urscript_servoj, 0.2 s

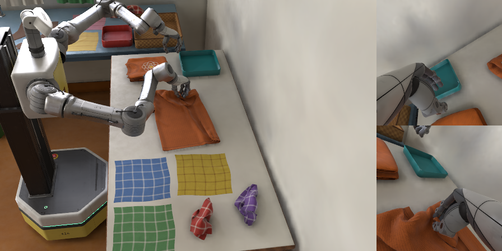R joints 74 34 -70 99 50 -64 53, 704 40 31, 3 2 -100, 85 53 4, 5, tips 16 36 134, 25 58 136, 6 57 136, -11 55 132. L joints 77 70 -65 116 62 -79 74, 685 275 155, 0 0 -100, -99 -15 0, 40, tips 14 -23 134, 25 -79 135, 7 -79 135, -11 -79 131. Torso joints 545. Base. Camera 507 -1561 1288, 11 73 -68, 99 -13 2
servoj([1.2926, 0.5903, -1.2162, 1.7245, 0.8683, -1.1257, 0.9243]) # right
rq_move(242) # right
set_thumb([0.016, 0.036, 0.134]) # right
set_index([0.025, 0.058, 0.136]) # right
set_middle([0.006, 0.057, 0.136]) # right
set_ring([-0.011, 0.055, 0.132]) # right
servoj([1.3469, 1.2299, -1.1415, 2.0169, 1.0800, -1.3794, 1.2898]) # left
rq_move(158) # left
set_thumb([0.014, -0.023, 0.134]) # left
set_index([0.025, -0.079, 0.135]) # left
set_middle([0.007, -0.079, 0.135]) # left
set_ring([-0.011, -0.079, 0.131]) # left
set_torso([0.545])
set_base([0.000, 0.000, 0.0000])

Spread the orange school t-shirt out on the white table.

rq_move(255) # right
set_thumb([0.017, 0.040, 0.134]) # right
set_index([0.025, 0.052, 0.135]) # right
set_middle([0.006, 0.052, 0.136]) # right
set_ring([-0.011, 0.052, 0.132]) # right
set_thumb([0.013, -0.022, 0.134]) # left
set_base([0.000, 0.000, -0.0001])
